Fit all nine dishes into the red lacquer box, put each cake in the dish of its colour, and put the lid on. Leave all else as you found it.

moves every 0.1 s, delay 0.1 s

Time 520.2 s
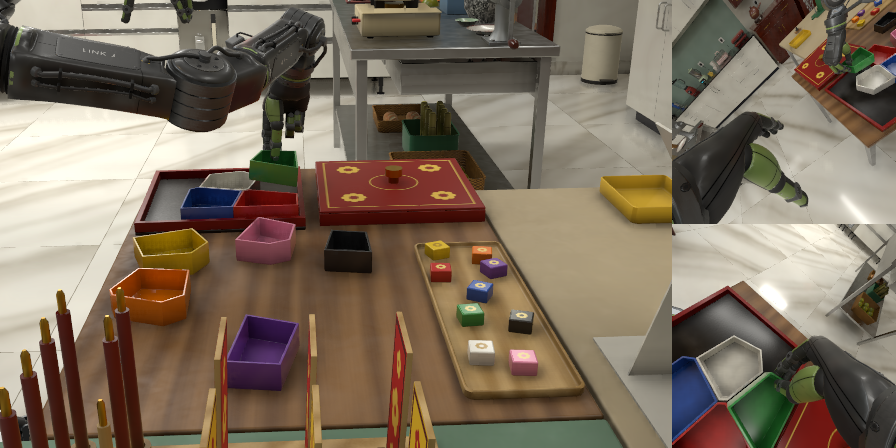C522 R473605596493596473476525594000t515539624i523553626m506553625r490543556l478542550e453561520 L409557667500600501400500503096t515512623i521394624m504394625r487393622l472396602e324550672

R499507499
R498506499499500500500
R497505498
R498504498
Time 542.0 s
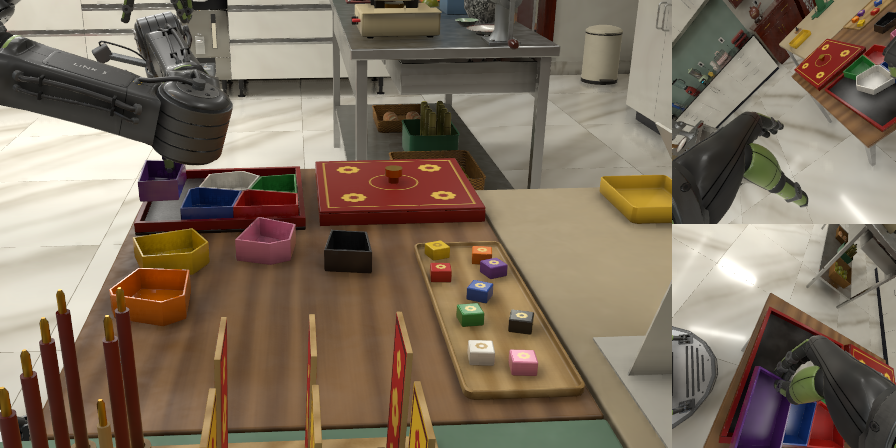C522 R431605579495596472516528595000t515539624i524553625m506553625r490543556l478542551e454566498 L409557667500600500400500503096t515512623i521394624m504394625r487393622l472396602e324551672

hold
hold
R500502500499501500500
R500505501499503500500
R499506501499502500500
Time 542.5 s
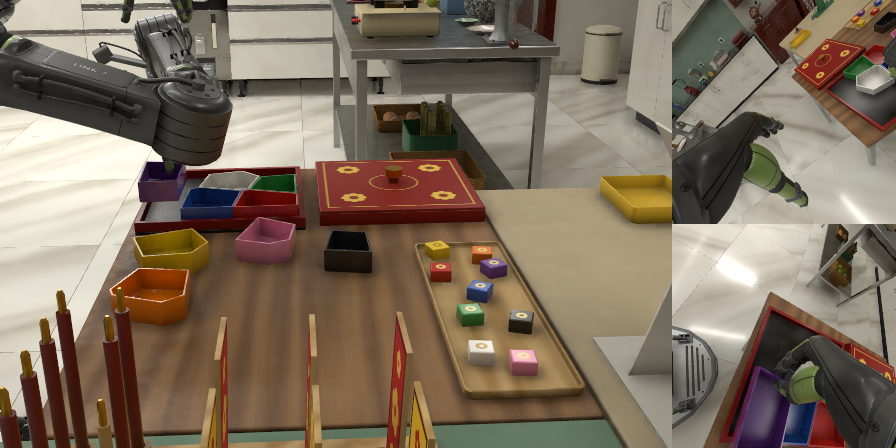C522 R431606579494596472518529594000t515539624i524553625m506553625r490543556l478542551e454567499 L409557667500600501400500503096t515512623i521394624m504394625r487393622l472396602e324551672

R500506500
R500506499
R500507498
R500506499t502517494i497491496
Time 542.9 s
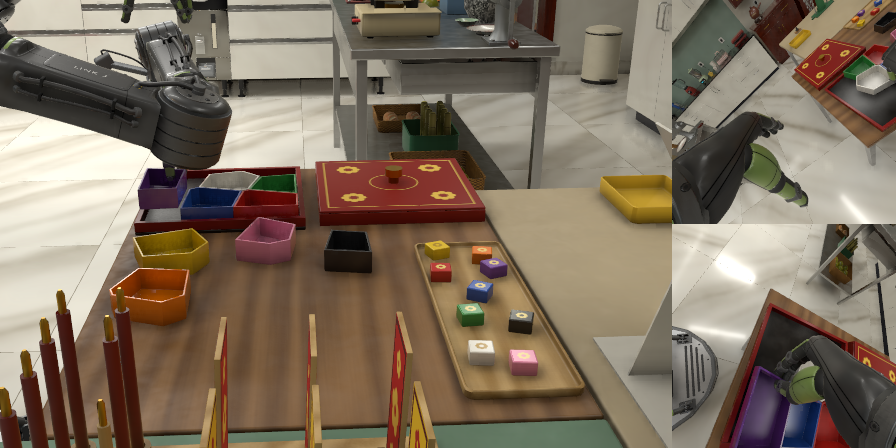C522 R431609579494596471518529594000t515539624i524553625m506553625r490543556l478542551e454568499 L409557667500600501400500503096t515512623i521394624m504394625r487393622l472396602e324551672

R502505499
R501505499
R500505499
R500507499
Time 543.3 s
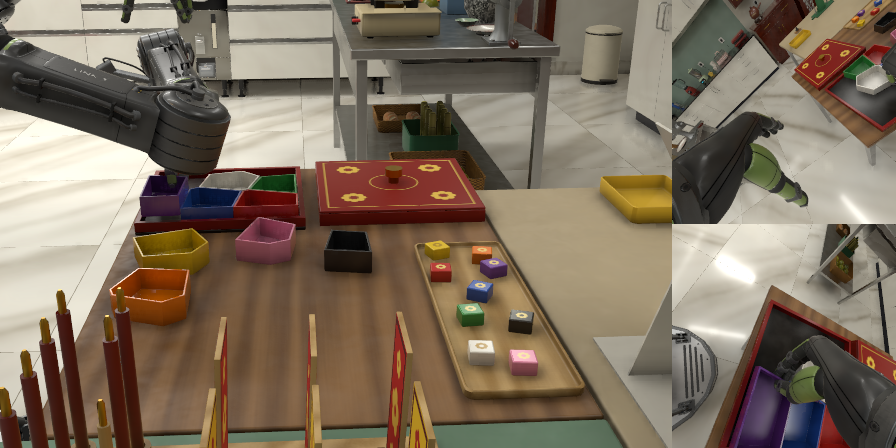C522 R432612579494596471519529594000t515539624i523553625m506553625r490543556l478542551e453569498 L409557667500600501400500503096t515512623i521394624m504394625r487393622l472396602e324551672

R500509499
R500509498
R500507497
R500503498
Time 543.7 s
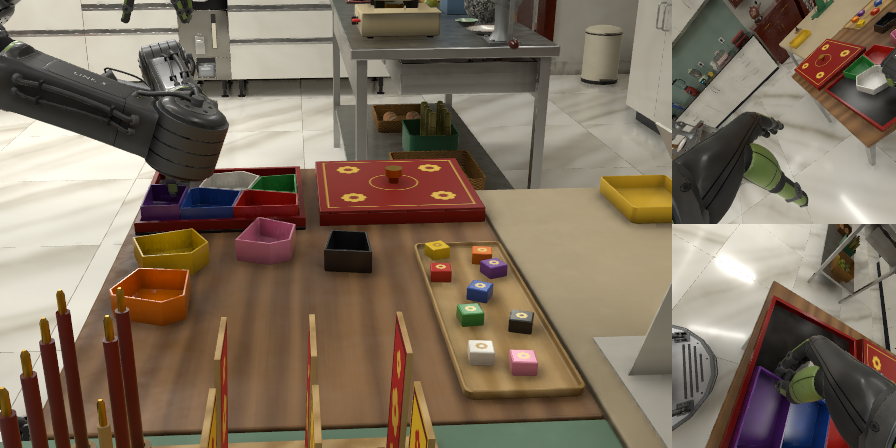C522 R432616579494596471518530594000t515539624i523553625m506553625r490543556l478542551e452571497 L409557667500600501400500503096t515512623i521394624m504394625r487393622l472396602e324551672

R499501499t502513495i499493497m500495498
Rt501504498i500498499m500498499
Rt500499500i500501500m500501500
Rt500497500i500503500m500503500
Rt500496500i500505500m500505500
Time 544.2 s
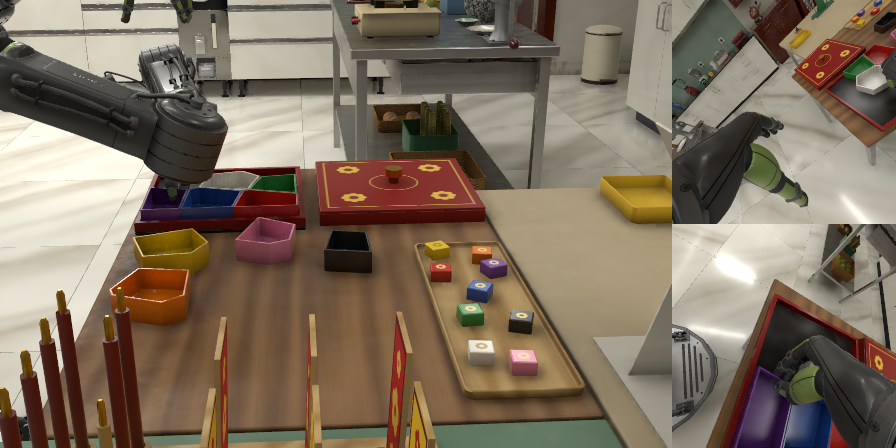C522 R432617579494596471519530594002t515537624i523554625m507554625r490543556l478542551e452572497 L409557667500600501400500503096t515512623i521394624m504394625r487393622l472396602e324551672

Rt500493500i500509500m500509500r500498504l500498504
R500499499t500495500i500507500m500506500l500499503
Rr500498507l501498506
Rr500500504l500500503
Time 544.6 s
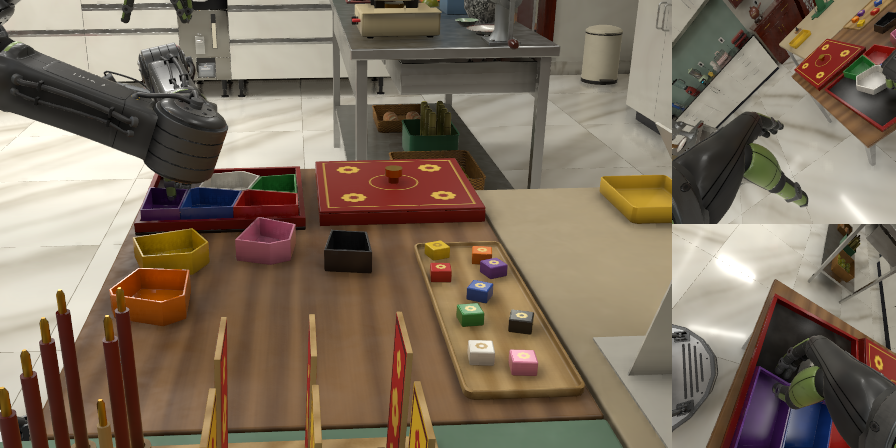C522 R432617579494596471518530594016t515531624i523562625m507562625r490541559l478540554e452572497 L409557667500600501400500503096t515512623i521394624m504394625r487393622l472396602e324551672

Rt500501500r500500504l500500503
Rl500500502
Rr500500502
Rr500500502
R500497499l501500501
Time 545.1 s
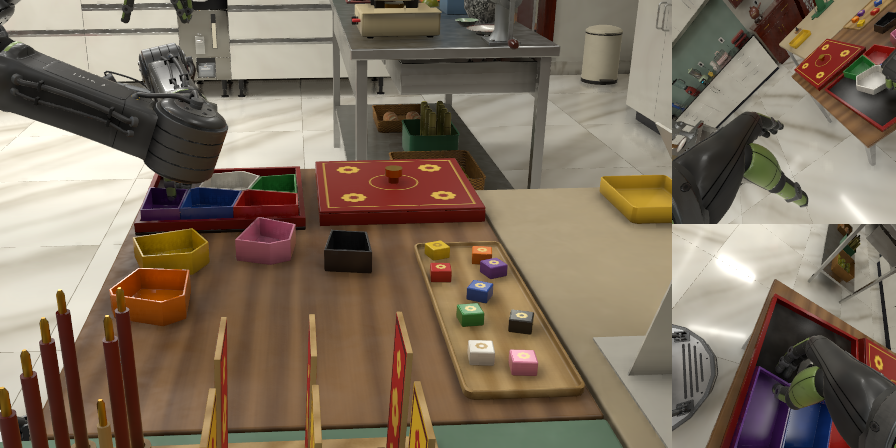C522 R432617579494596471519530594015t515532624i523562625m507562625r490541564l478540558e452572497 L409557667500600501400500503096t515512623i521394624m504394625r487393622l472396602e324551672

R500487499r500499501
R500476497500501500500r500499501
R504470488500505500500l500499501
R511469477500510500500
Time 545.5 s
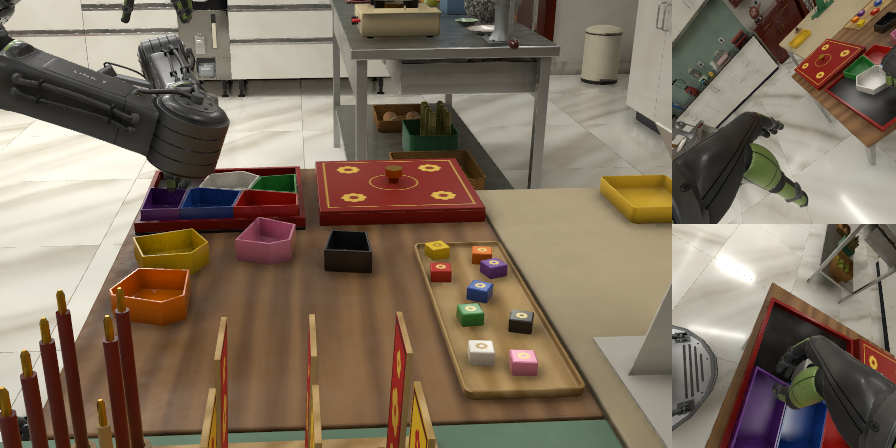C522 R432610578494596471520529593015t515532624i523562625m507562625r490540566l479540559e454568496 L409557667500600500400500503096t515512623i521394624m504394625r487393622l472396602e324551672

R518477461500517500500
R523488448500523500500
R524495441500526500500
R523498439500527500500e480483436
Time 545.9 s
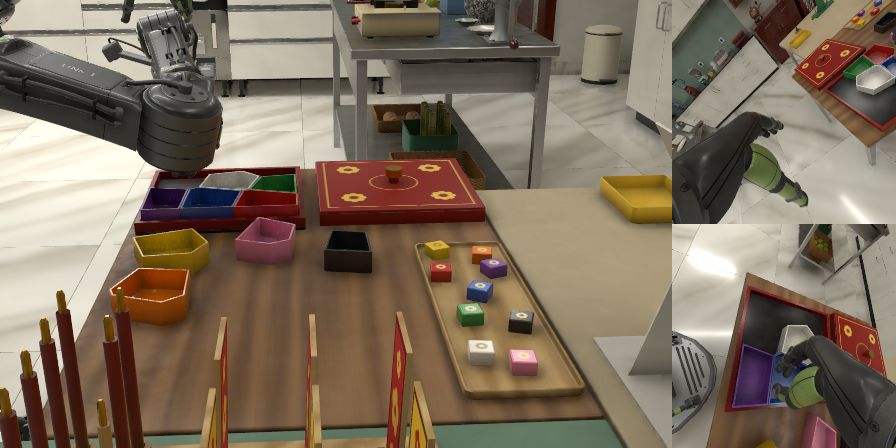C522 R441602560486596475545529584015t515532624i523562625m507562625r490540566l479539560e451562475 L409557667500600500400500503096t515512623i521394624m504394625r487393622l472396602e324551672

R520499439500526500500
R517500439500525500500
R514500438500526500500
R512499437500526499500
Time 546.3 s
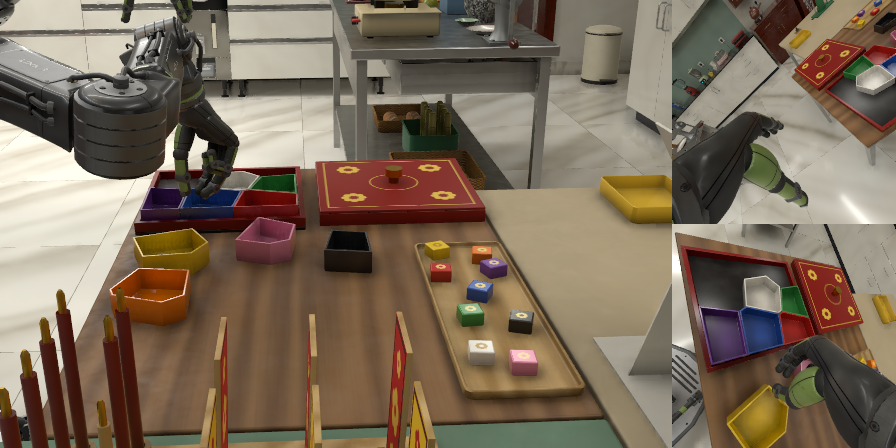C522 R449602534478596483574528561015t515532624i523562625m507562625r490540566l479539560e437552448 L409557667500600500400500503096t515512623i521394624m504394625r487393622l472396602e324551672

R509499436499525499500
R506500436499524500500
R502503438500524500500
R501506442500522500500e451466478
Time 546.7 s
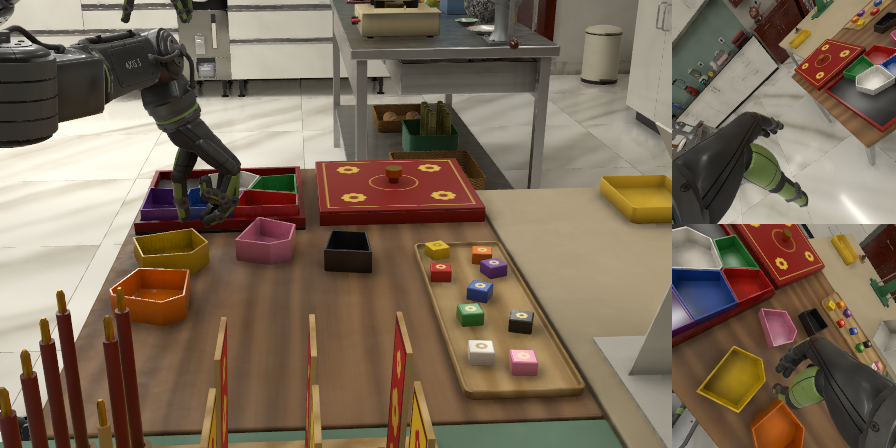C522 R453602507473596492591528530015t515532624i523562625m507562625r490540566l479539560e416535431 L409557667500600501400500503096t515512623i521394624m504394625r487393622l472396602e324551672

R500511455499517500500
R500514470499511499500
R500510485499506500500
R500502496500502500500
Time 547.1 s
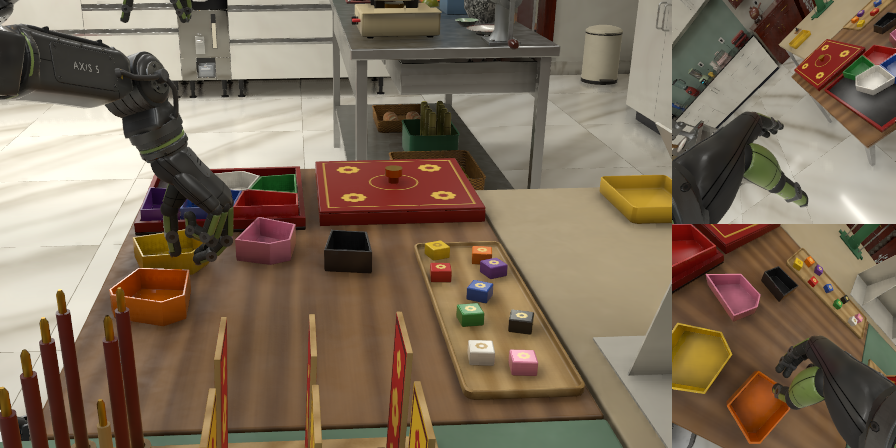C522 R453607490473596498596527508015t515532624i523562625m507562625r490540566l479539560e405529427 L409556667500600501400500503096t515512623i521394624m504394625r487393622l472396602e324550672

hold
hold
hold
hold
R500500501
